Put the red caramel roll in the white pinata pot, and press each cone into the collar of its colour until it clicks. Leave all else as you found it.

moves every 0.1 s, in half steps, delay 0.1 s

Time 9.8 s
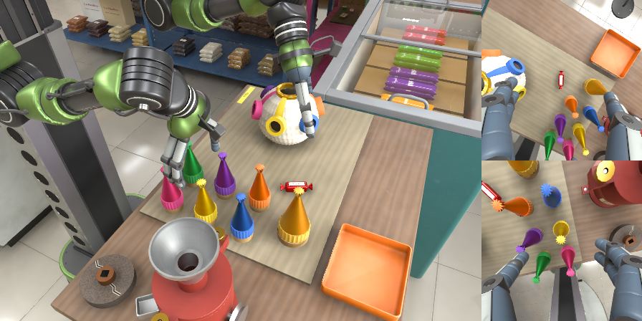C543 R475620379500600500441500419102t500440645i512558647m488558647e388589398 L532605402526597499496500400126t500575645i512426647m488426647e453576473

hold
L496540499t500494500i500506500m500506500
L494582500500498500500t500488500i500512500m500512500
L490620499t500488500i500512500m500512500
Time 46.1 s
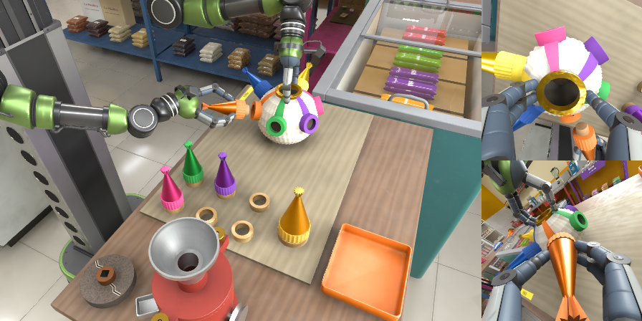C543 R488636451596526510496550413035t500475644i512527647m488527647e359594409 L530629458502600501478502402068t500542645i512457646m488457646e450584497

hold
R499500504t500525490i500479493m500477492
hold
Rt500527489i500477492m500476491
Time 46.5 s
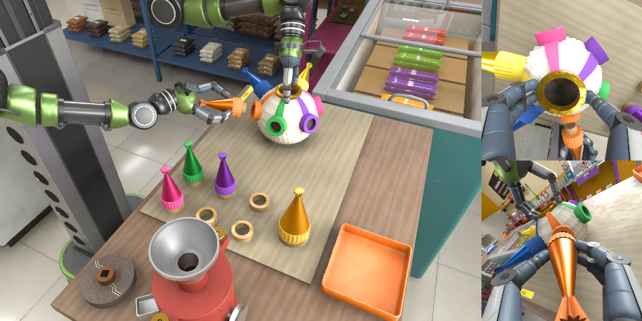C543 R487639456597526505492547412035t500475644i512527647m488527647e361594409 L530629458502600501478502402068t500542645i512457646m488457646e450584497

hold
hold
Rt500529488i500475491m500474491
R504500501
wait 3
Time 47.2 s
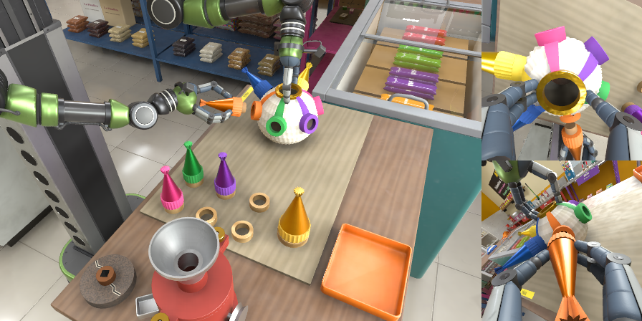C543 R487638456597525505492547412035t500475644i512527647m488527647e361594409 L530629458502600501478502402068t500542645i512457646m488457646e450584497

hold
R509500498500500506500
R519502493499500510500
R525502493
R526504495
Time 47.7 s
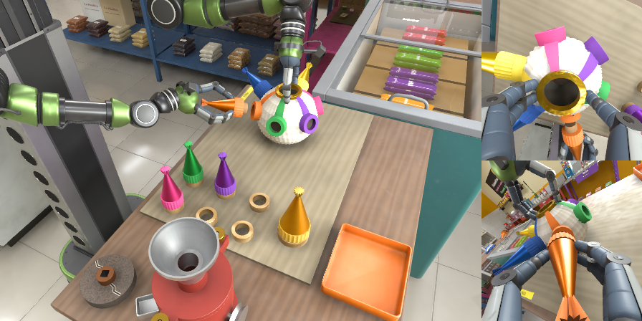C543 R488639456596528505491547412035t500475644i512527647m488527647e361594409 L530629458502600501478502402068t500542645i512457646m488457646e450584497

R521506500
R516504503
R516504503
R518504501
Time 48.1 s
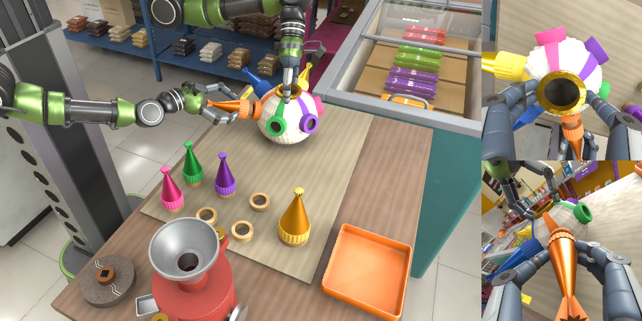C543 R492639455595530505490547412035t500475644i512527647m488527647e364594410 L530629458502600501478502402068t500542645i512457646m488457646e450584497

R522506503
R524506503
R528508504
R530508503
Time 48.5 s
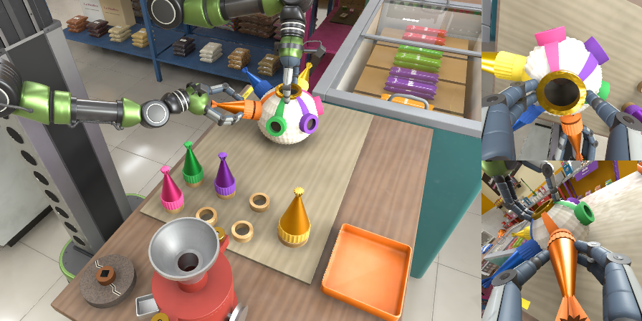C543 R495640456595530505490547412035t500475644i512527647m488527647e367593411 L530629458502600501478502402068t500542645i512457646m488457646e450584497

R529508502m500473489
R532508503
R530508503t500529487m500474491
hold
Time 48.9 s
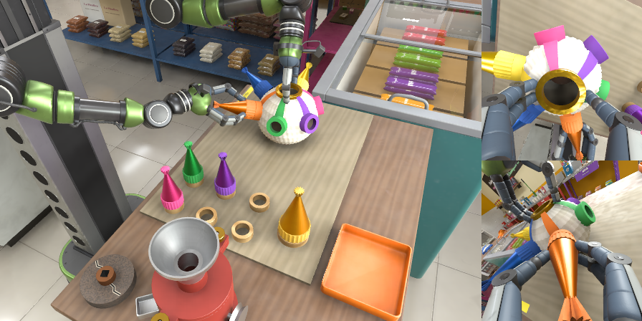C543 R496640456595529505490547412035t500476644i512528646m488528646e370593412 L530629458503600501478502402069t500542645i512456646m488456647e451584497

R516506503
R504502501
R496500501
R492498500
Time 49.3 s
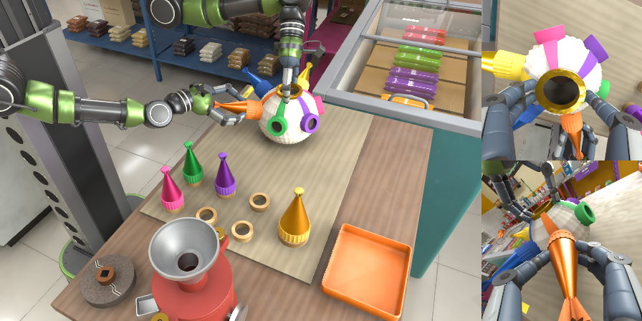C543 R497641456595530505490546412033t500477643i512527646m488528646e370593412 L530629458502600501478502402069t500542645i512456646m488456647e450584497

hold
hold
R494498500500500500500
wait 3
R496500501t500522492i500480494m500479494 L495520503t500495500i500506500m500506500
R498500499t500500501i500499500m500499500 L499512502t500501500i500501500m500501500
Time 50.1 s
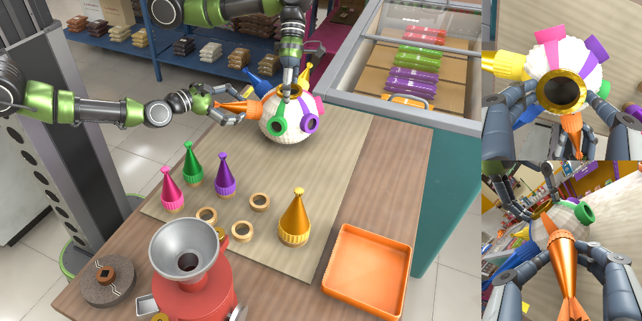C543 R496641456595530505490546412033t500477643i512527646m488527646e369593412 L530629459502600501478501402069t500542645i512456646m488456646e450584497

R496500501t500473503i500523501m500523501 L502504501t500507500i500496500m500496500
R492498500t500463502i500532500m500532500 L504498501t500508500i500494501m500494500
R475492499t500463499i500531499m500531499 L504496501t500508500i500494501m500494500
R457484496502498501500t500482498i500516498m500516498 Lt500506500m500496500
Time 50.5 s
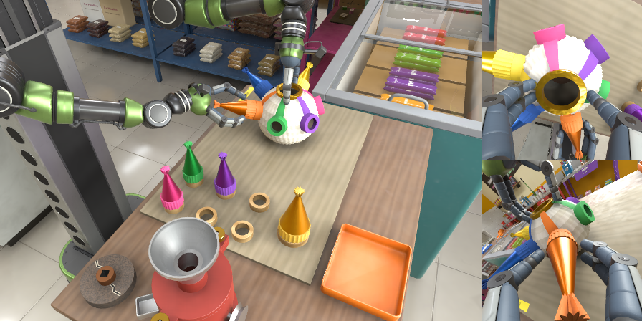C543 R496641456595530505490547412070t500457647i512543648m488544648e368593412 L530629458500600501478501402078t500548645i512452646m488453646e451584497

R443478474506486495500t500495499i500506499 Li500499500m500498500
R440474455511474491500i500501500m500501500 L494494500500494500500t500501500m500500501
R446470438514462489500 L494496498500470500500t500498500m500501500
R453466436514454494500 L496498499500442500500m500501500
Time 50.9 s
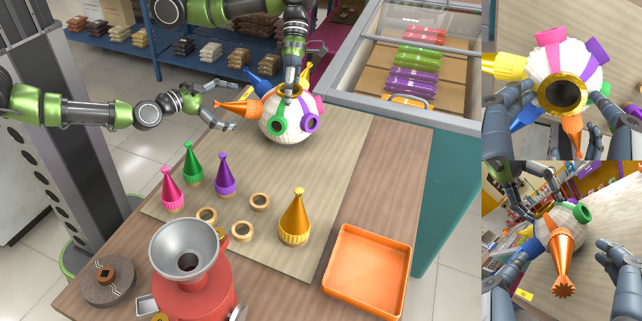C543 R489638453595528511495549413103t500439645i512559646m488559646e360594409 L531628459500600500479500402087t500553645i512450647m488449647e451584497

R459462433510450501500 L498502499500420500500
R465458435506450508500 L498500499500408500500
R467456436497452516500 L498500499498404499500
R471454437491454522500 L498498499499404498500
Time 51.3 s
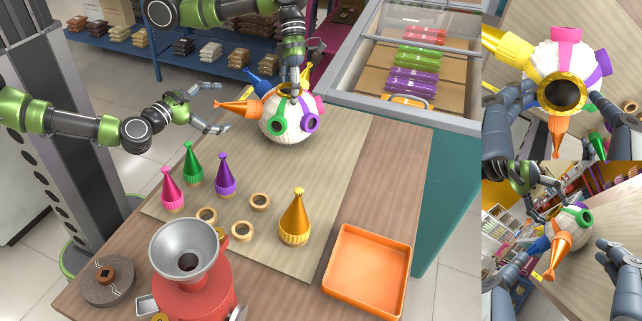C543 R483631443590525537518555418103t500439645i512559647m488560647e356593409 L531629459499600501515501401084t500551645i512450647m488450647e446586498

R474458434485460529500 L496498501499404498500
R477466432481468534500 L498498499501410498500
R478476433478474537500 L498498499501434498500
R478484435475482541500
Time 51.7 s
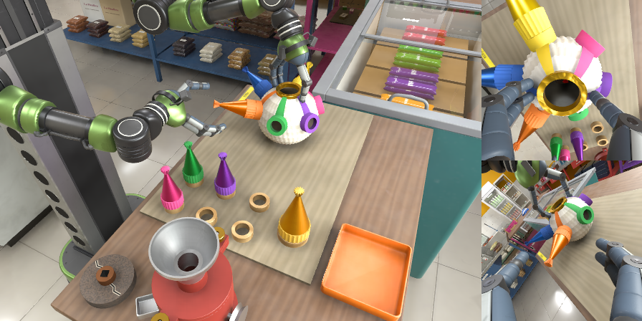C543 R478625433575539554530553421103t500439645i512559647m488560647e360594410 L531628459500600500563500422084t500551645i512450647m488450647e439589499

R481490440473486542500
R479496446471492541500
R480500454469496541500 L498498501498498499500
R479502460469498541500
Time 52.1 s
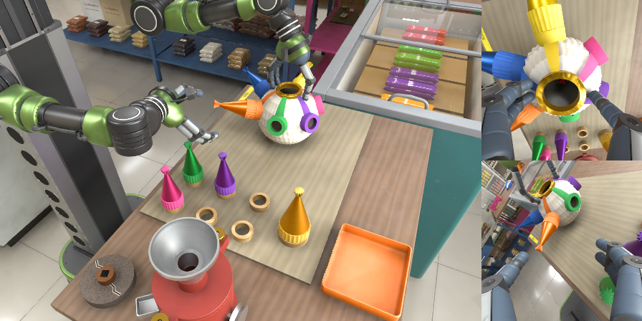C543 R475624423558561553526548416103t500439645i512559647m488560647e365594408 L531628459500600500575500433084t500551645i512450647m488450647e437589499

R481502467469502541500
R481502471469504541500 L498500499500500500500
R482504476469508541500 L498500499
R482506478469510541500
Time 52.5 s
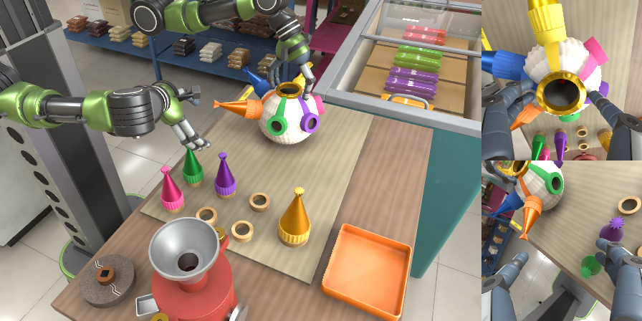C543 R471625417542581541516538409103t500439645i512559647m488560647e369593407 L531628459500600499575500434084t500551645i512450647m488450647e437589499

R482506482469512539500
R484508485469512539500
R484506489468514538500
R486506492468514538500
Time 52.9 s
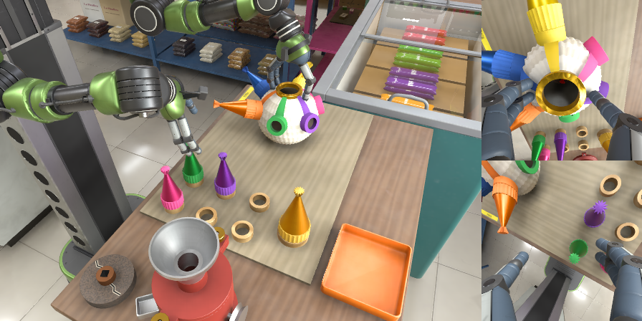C543 R468627414525594524503524403103t500439645i512559647m488560647e373593406 L531628458500600500575500434084t500551645i512450647m488450647e437589499

R487506494468516536500
R487506494469516533500
R490504497478512525500
hold
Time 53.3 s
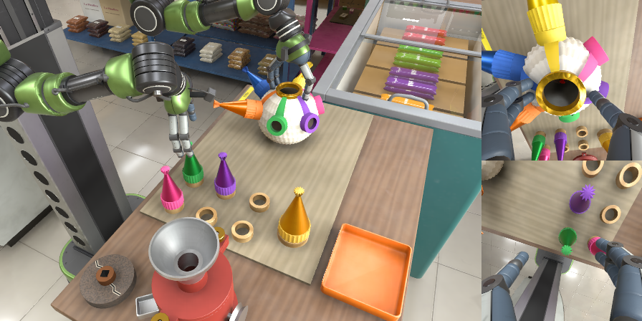C543 R466628412506600506492506401103t500439645i512559647m488560647e378592406 L531628458500600500575500434084t500551645i512450647m488450647e437589499

hold
hold
hold
hold
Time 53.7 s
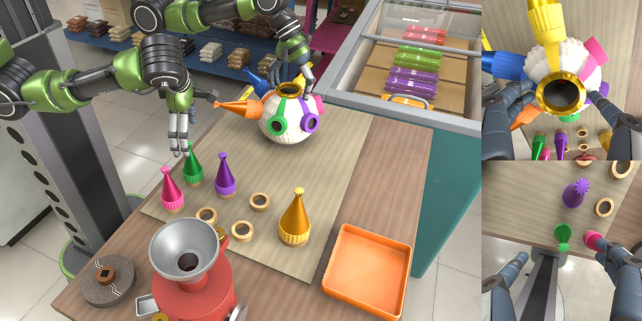C543 R465628412500600500489500401103t500439645i512559647m488560647e380592406 L531628459500600500575500434084t500551645i512450647m488450647e437589499

hold
R496500499
R494500498
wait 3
R498544499t500505500i500496500m500496500 L496496499t500495500i500504500m500504500
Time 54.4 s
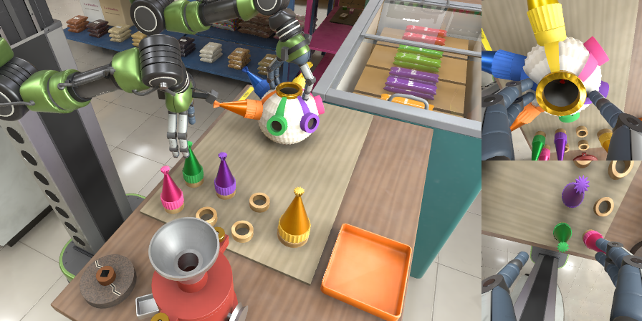C543 R465628411500600500489500401103t500439645i512559647m488560647e379592407 L531628459500600500575500434084t500551645i512450647m488450647e437589499

R498586499t500513500i500488500m500489500 Lt500487500i500512500m500512500
R498618499i500488500m500488500 Li500512500m500512500
R498618499t500512500i500488500m500489500 Lt500489500i500512500m500512500
R498600499t500512500i500488500m500488500 Lt500498500i500501500m500501500
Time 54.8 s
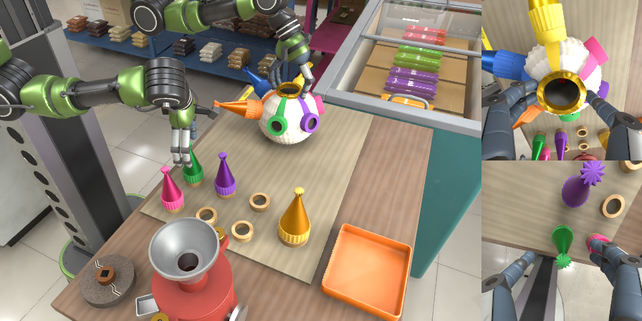C543 R465641411499600500489500401081t500451645i512549647m488549647e378592407 L531628458500600500575500434069t500543645i512457647m488457647e437589499

R498576499t500512500i500488500m500488500 Lt500495500i500502500m500502500
R498550499t500512500i500488500m500488500
R498528499t500512500i500488500m500488500 L496500501t500493500i500503500m500504500
Rt500512500i500488500m500488500
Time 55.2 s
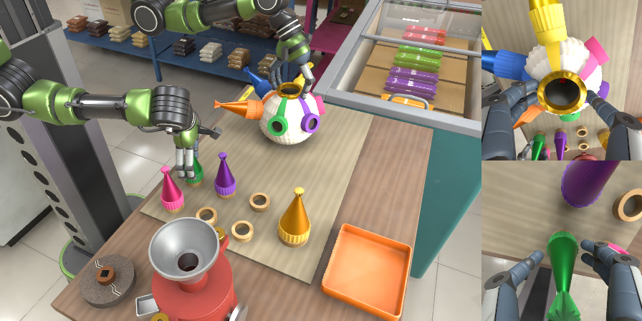C543 R465653411499600500489500401054t500465645i512535647m488536647e378592407 L531628458500600500575500434069t500543646i512457647m488458647e437589499

Rt500512500i500488500m500488500
R498496499t500505499i500496499m500497499 L496498501
R498488501t500505498 Lt500491499i500504500m500505500
R498468501 L496496501t500490499i500505500
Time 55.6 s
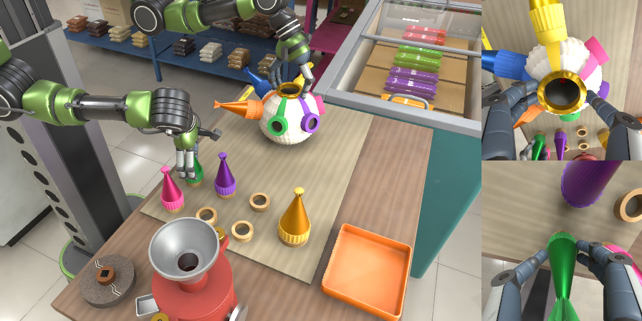C543 R465654411500600500489500401043t500470646i512530647m488530647e378592407 L531628458500600500575500434068t500543646i512458647m488458647e437589499

R497448503499500498500t500506499i500494499m500495499 L496494501500504500500i500506500m500506500
R500444513502502486500t500505499m500495499 L496494501500524500500t500489498i500507499m500507499
R504454528504502474500t500505499i500494499m500495499 L498494501500548500500t500488498i500508499m500509499
R511470541508504461500t500507499i500494499m500494499 L498496501500566500500t500488499i500508499
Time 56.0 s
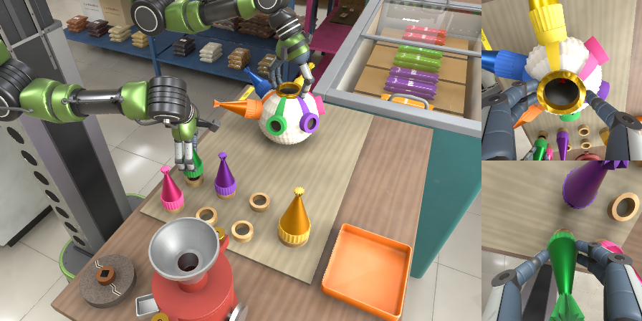C543 R465647412503600501488501401037t500473645i512528646m488528646e377592407 L530628458500600500571500429066t500541645i512458647m488458647e437589499

R517480549509504455500t500508498i500493499 L499496502500576500500m500510499
R522488553511504451500t500509498m500493499 L500496500499578498500
R526492554511504449500t500510497i500492498m500492498 L502496499499580498500
R526496554511504449500i500491498m500491498 L503494497496580499500i500510500m500511499
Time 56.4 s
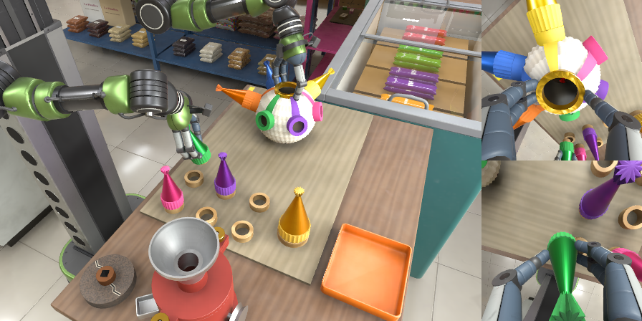C543 R469644420527596505488509401036t500474645i512527647m488527646e367593409 L530628459499600501538501407066t500540645i512457646m488457647e441588499

R526496554511506449500t500511497i500490498 L501494498498580499500
R525496556509506448500t500512497i500489497m500490498 L499494498498580499500
R525498556509506448500 L497496497498576499500
R523498557509504448500t500513496i500488497m500488497 L497496497498556499500
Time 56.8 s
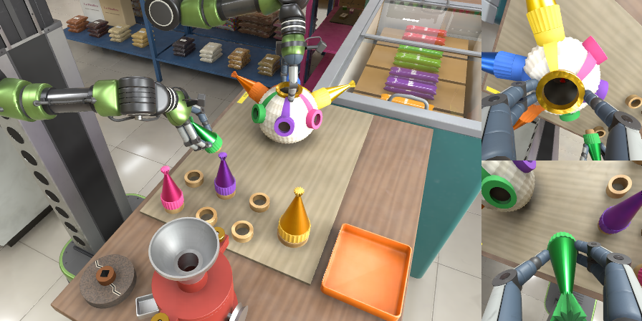C543 R474643429553585509488517402035t500475645i512527647m488527646e358593409 L530628459500600501495501400066t500540645i512458647m488457647e448586498

R523498557509504448500
R523496557509506448500t500515495i500486496m500487496 L496504499498514501500
R522496559509508450500 L494514500
R522496559509508450500t500516495i500485496m500485496 L491524503
